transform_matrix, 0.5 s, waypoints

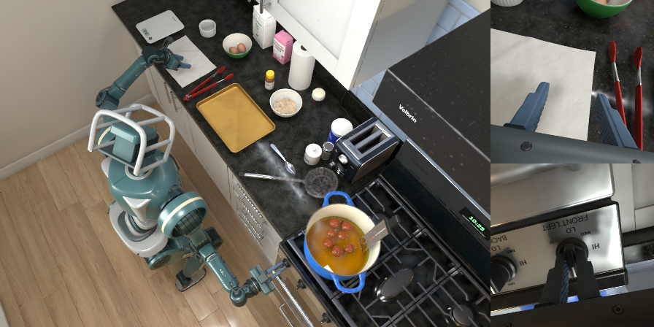R 249 -540 849, 99 -11 0, 11 99 2, 11. L 528 456 1007, 73 -5 -69, -6 -100 1, 55. Base. Camera -93 -731 2399, 30 36 -88, 76 -65 -1
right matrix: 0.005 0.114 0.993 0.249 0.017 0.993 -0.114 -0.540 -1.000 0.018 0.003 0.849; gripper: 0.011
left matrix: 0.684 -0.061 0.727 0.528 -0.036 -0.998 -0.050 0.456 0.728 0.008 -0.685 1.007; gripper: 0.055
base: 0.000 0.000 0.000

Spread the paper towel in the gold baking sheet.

right matrix: 0.006 0.113 0.994 0.233 0.028 0.993 -0.113 -0.538 -1.000 0.029 0.003 0.850; gripper: 0.073
left matrix: 0.684 -0.061 0.727 0.537 -0.036 -0.998 -0.050 0.455 0.728 0.008 -0.685 0.992
